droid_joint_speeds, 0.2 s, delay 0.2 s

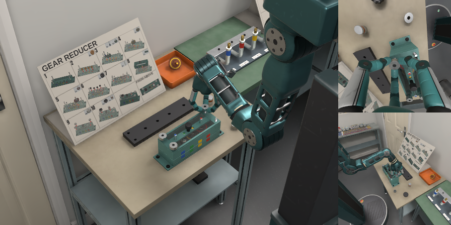R joints -1 1 106 -25 -75 -140, 435 -40 107, 0 0 -100, -77 64 0, 19, tips 0 -18 152, 15 9 152, -16 9 152. Torso joints 824. Base. Camera -499 666 1243, 61 -36 -71, -52 -85 -1

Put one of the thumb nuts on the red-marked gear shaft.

[-0.20, 0.24, -0.31, -0.67, -0.74, 1.39, 0.97, 0.000, 0.005, -0.003, 0.000, 0.000, 0.000, 0.002, -0.005, -0.002, 0.000, 0.000, 0.000, 0.00]
